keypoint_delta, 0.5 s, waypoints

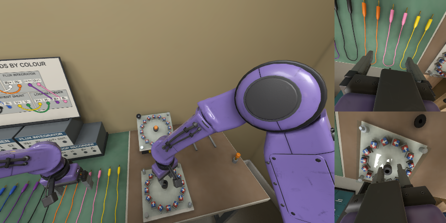R -9 579 270, -1 100 1, 77 0 64, 39. L -347 532 210, 0 100 1, 98 0 20, 94. Base. Camera 655, 0 62 79, 100 0 0

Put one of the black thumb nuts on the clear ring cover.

R512525639484500524518501473 L500500501500501500500501500 B500500500
